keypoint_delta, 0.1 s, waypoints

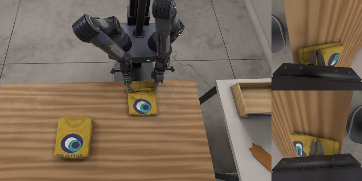R 20 1051 433, 15 86 -48, -6 49 87, 2. L 196 1051 447, -9 86 -50, 5 -50 -87, 5. Base. Camera 1892, 6 93 37, 100 -6 0

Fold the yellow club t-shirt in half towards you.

R500499499498503504499498496 L501500499500497497500502505 B499500500
